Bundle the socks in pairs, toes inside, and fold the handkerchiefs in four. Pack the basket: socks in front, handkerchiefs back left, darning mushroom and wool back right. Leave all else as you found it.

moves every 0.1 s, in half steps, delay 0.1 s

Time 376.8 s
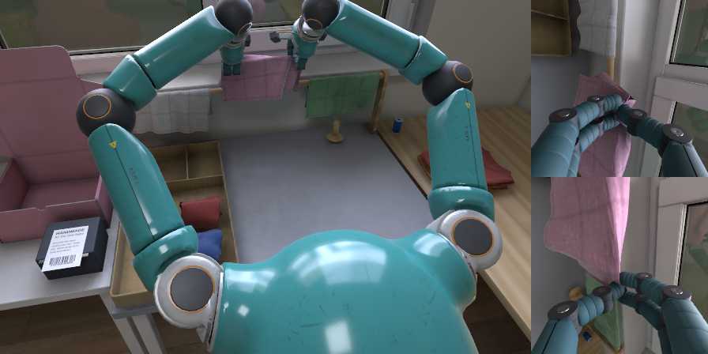C541 R514593474486570570487428568000t500497642i512506644m488505644e588584417 L473593466486569571487428568000t500504642i512494644m488494645e427580381

hold
hold
hold
hold
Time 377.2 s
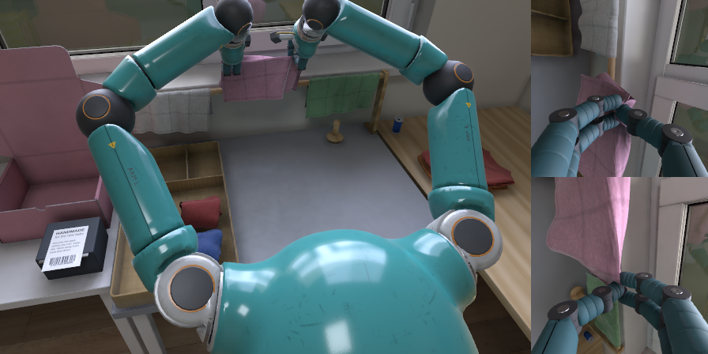C541 R514593473486570570487428569000t500497642i512506644m488505644e588584417 L473593465486570570487428568000t500504642i512494644m488494645e427580381

hold
hold
hold
hold
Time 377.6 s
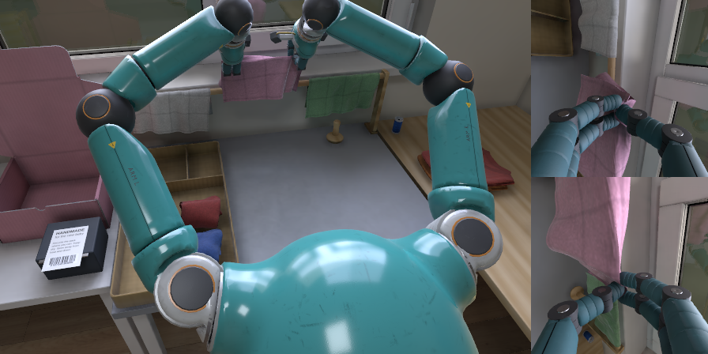C541 R514593473486570570487428569000t500497642i512506644m488505644e588584417 L473593465486570570487428569000t500504642i512494644m488494645e427580381

R500504500 L502504500
R504516503494500499500 L506516503496500499500
R509530506490500498500 L510530504490500498500
R515544507486500498500 L513544506486500498500
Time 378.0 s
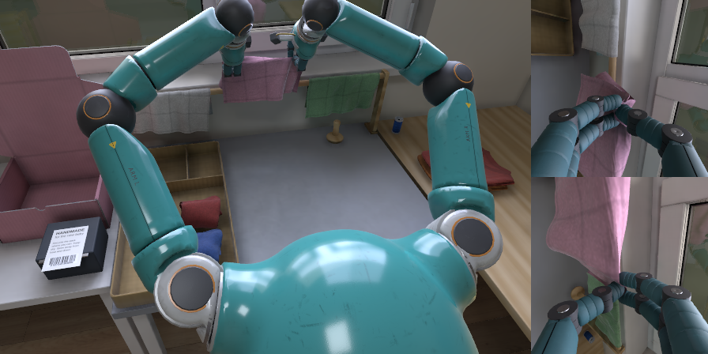C541 R514594473486571569487430570000t500497642i512506644m488505644e588585417 L474594465486571570487429569000t500504642i512494644m488494645e427581381

R517552507484500497500 L515552509483500495500
R517554507482500497500 L517554509483500495500
R517554509483500495500 L517554507482500497500
R517556507483500495500e507518507 L517556507482500497500
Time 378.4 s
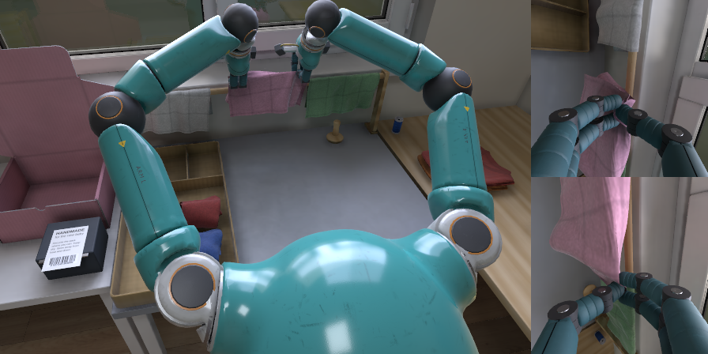C541 R517605475488579560485438577000t500497642i512506644m488505644e590589419 L477605467489579561485438577000t500504642i512494644m488494645e430584385

R517556507482500497500e509520508 L515556509482500497500
R517556507482500497500e507518507 L515556507484500497500
R515556507484500497500 L515556507486500498500
R515556505488500498500 L515556505487500496500
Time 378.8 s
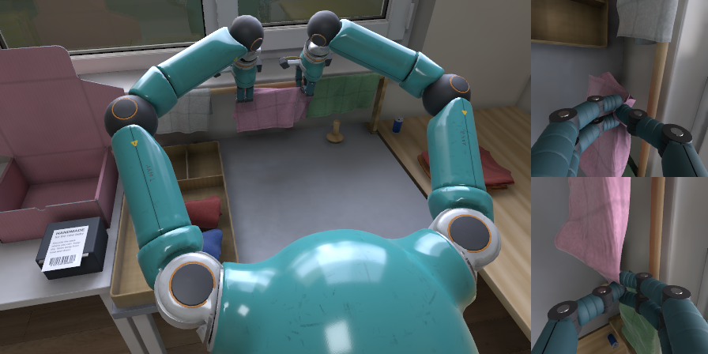C541 R521617476490586549483450585000t500497642i512506644m488505644e592593421 L481617468490586550484449585000t500504642i512494644m488494645e434588390

R513556504488500498500 L513556504488500496500
R513558504488500498500 L513556504488500498500
R513558504488500498500 L513558504488500498500
R516556503488500498500 L514556502490500498500
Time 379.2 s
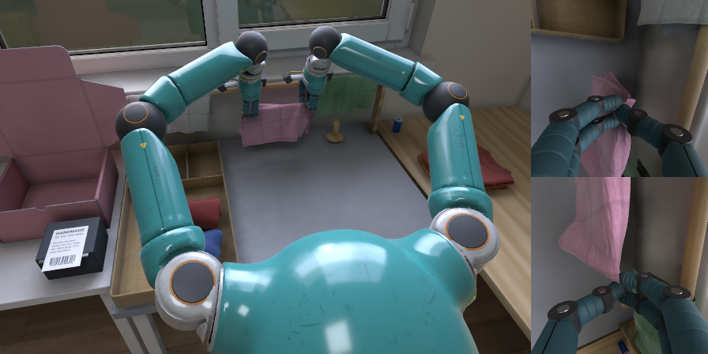C541 R524630477492591541483458589000t500497642i512506644m488505644e594599423 L484629469492591541483458589000t500504642i512495644m488494645e436594394

R514554502490500498500 L512556502490500498500e510520512
R512556498492500499500 L511556498492500499500e505518509
R512556492494500499500 L511554494494500499500
R510544489 L510544491
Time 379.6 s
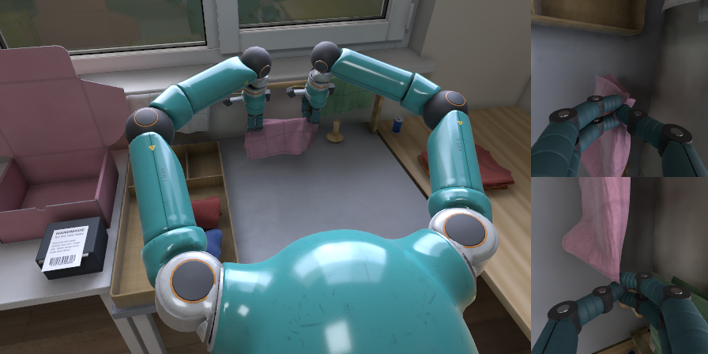C541 R527642477493594534482465592000t500497642i512506644m488505644e596605424 L487642469493594535482465592000t500504642i512495644m488494645e438599396

R508534491 L506534489
R503518494 L503518492
hold
hold
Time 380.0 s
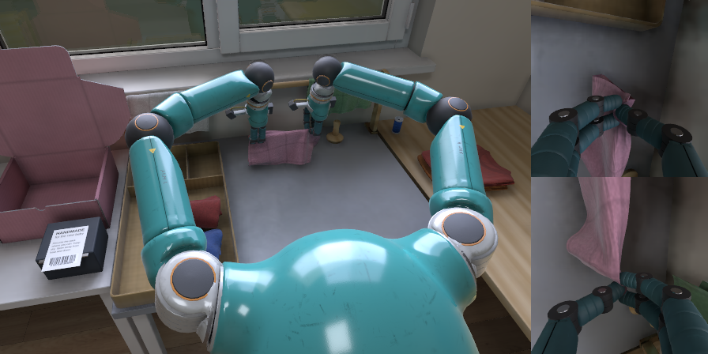C541 R528650475493594533482466592000t500497642i512506644m488505644e599608424 L488649467493594534482466592000t500504642i512495644m488494645e437602397

hold
hold
hold
hold
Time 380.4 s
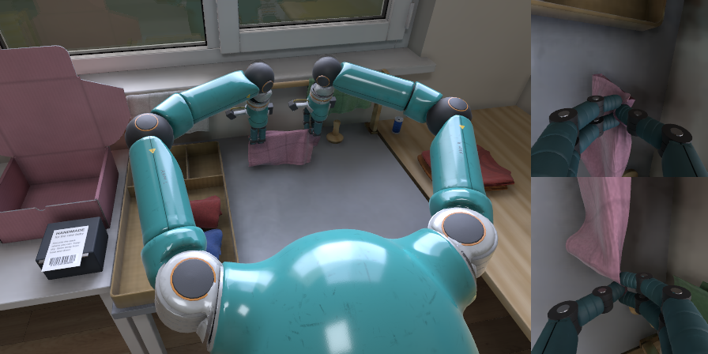C541 R528650475493594533482466592000t500497642i512506644m488505644e599608424 L488650467493594534482466592000t500504642i512495644m488494645e437602397

hold
hold
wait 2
R503504492502500500500 L501504492502500500500
R505508485504500501500 L503508484504500501500
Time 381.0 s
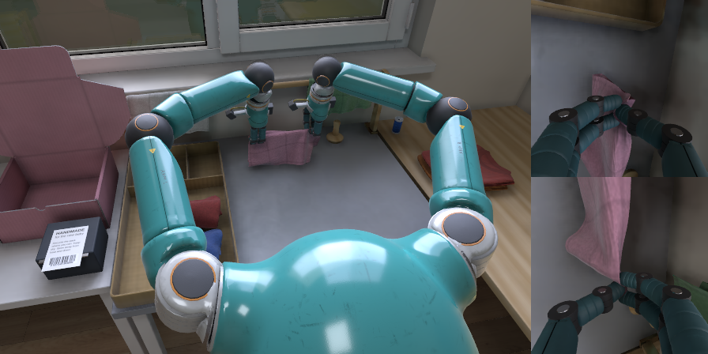C541 R528650475493594533482466592000t500497642i512506644m488505644e599608424 L488650467493594534482466592000t500504642i512495644m488494645e437602397

R504512478506500501500 L504512478506500501500
R504514474508500501500e526500492 L504514476508500501500
R505516472508500501500e524496492 L504516474508500501500
R507514473508500501500 L505516472506500501500
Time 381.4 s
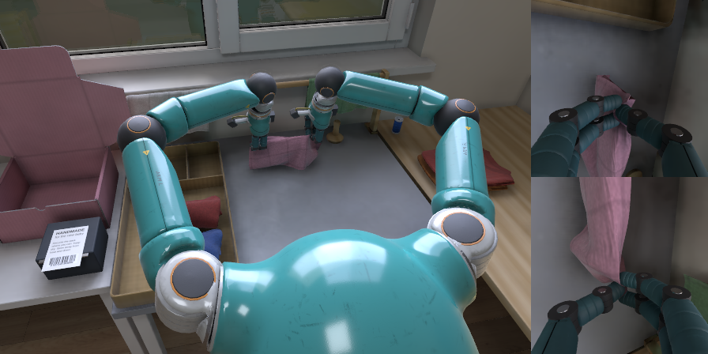C541 R529652470493592538483461590000t500497642i512506644m488505644e603609423 L489652462493592539483461590000t500504642i512495644m488494645e434602396

R504514474506498501500 L505514472506500501500
R506516475504500501500 L506514475506500501500
R504516474506500501500 L504516474506500501500
R504514474506500501500 L504516474504500501500
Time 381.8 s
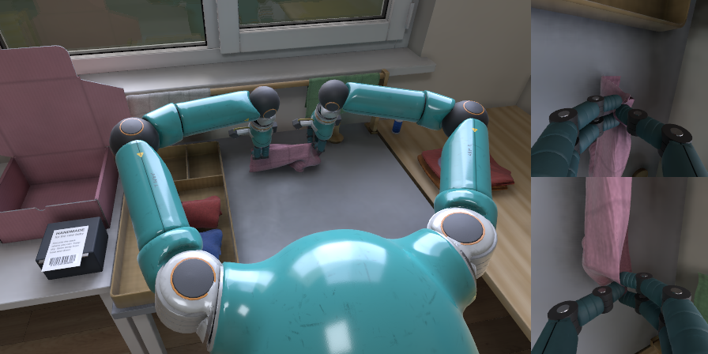C541 R531656465492590543483457588000t500497642i512506644m488505644e608609422 L490655457492590543483456588000t500504642i512495644m488494645e430602394

R504512478504500501500 L506512479504500501500
R503510484 L505508485504500501500
R501506492 L501504492
hold
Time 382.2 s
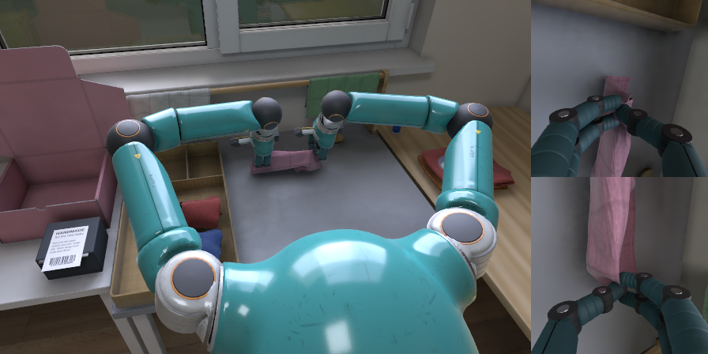C541 R531658460491589545483454587000t500497642i512506644m488505644e610610421 L491658453491588546483453587000t500504642i512495644m488494645e429603394

R500500500502500500500
hold
hold
R503506494 L501508494
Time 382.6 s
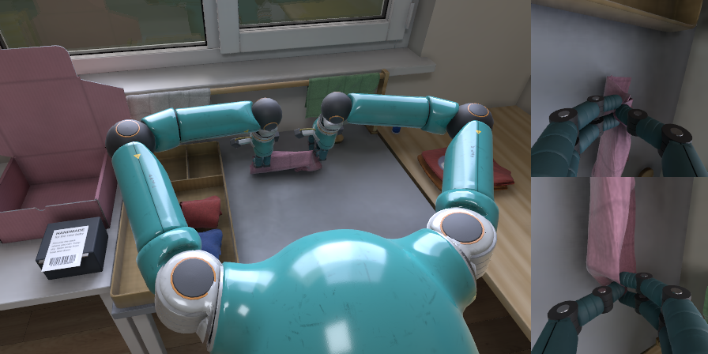C541 R531658460491588546483453587000t500497642i512506644m488505644e610611421 L491658452491588546483453587000t500504642i512495644m488494645e428603393

R504514487502500500500 L502516486502500500500
R503520482 L503520482
R504524478502500502500 L503522480504500501500e500502500
R504526478504500501500 L504526478504500501500e500502500
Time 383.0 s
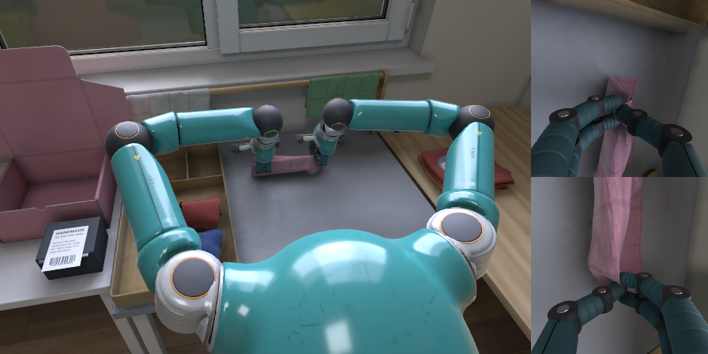C541 R532661457491588547483452586000t500497642i512506644m488505644e611612420 L492661450491588547483452586000t500504642i512495644m488494645e428604393

R504526478504500501500 L506526477504500501500
R504524478 L504526476
R506526479 L504526478
R504526478 L503526480
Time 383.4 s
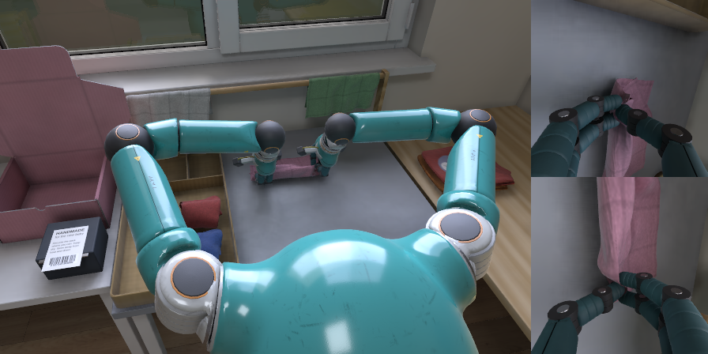C541 R533667453490587549484450585000t500497642i512506644m488505644e613614420 L493667445491587549483450585000t500504642i512495644m488494645e427605393

R504526478 L505526481
R503522482 L505520483
R504514488 L502514486
R501508494 L501508494
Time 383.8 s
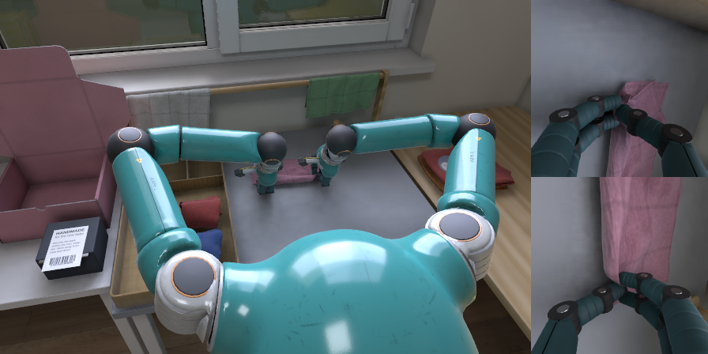C541 R534672449491587549484450585000t500497642i512506644m488505644e614617420 L494672441491587549483450585000t500504642i512495644m488494645e427608394

L500504498
hold
hold
R500498500t500523485i500481490 L500498500
R500496498t500515491i500487494m500487494 Lt500484490i500513493m500514493
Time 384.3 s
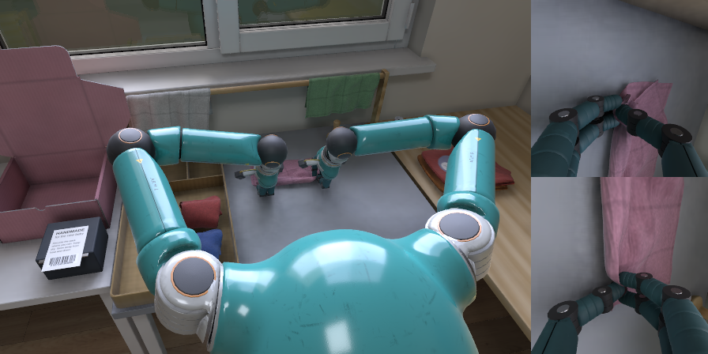C541 R534673448491587548484451585000t500497642i512506644m488505644e614617420 L494673440491587549483450585000t500504642i512495644m488494645e427608394

Rt500500499i500499499m500499499 L500496500t500499499i500501499m500501499
Rt500489503i500507502m500508502 Lt500510503i500492502m500493502
R502498500t500484503i500512502m500513502 L500498498t500515503i500488502m500488502
R502496500t500486503i500510502m500511502 L500498498t500513503i500490502m500490502
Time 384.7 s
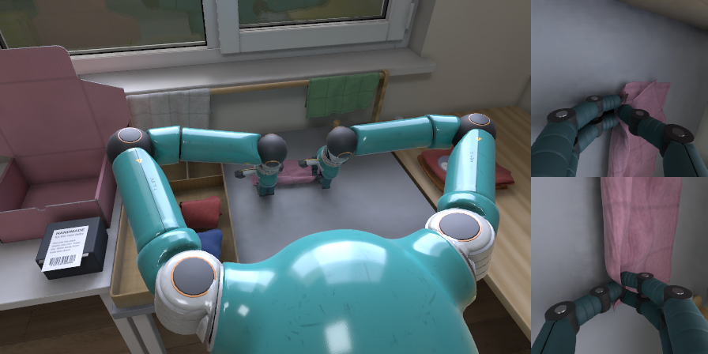C541 R534672448491587549484451585000t500492643i512509645m488508645e614617420 L494672440491587549483450585000t500508643i512491645m488491645e427608394

R500496498t500490502i500509501m500509501e502488498 L500496498t500510501i500491501m500491501
Rt500492501e498494500 Lt500504500m500496500
R500498498t500490501i500505500m500505500 L500498500t500504500i500495500m500495500
R500498498t500489501 L500496498t500503500i500496500m500496500
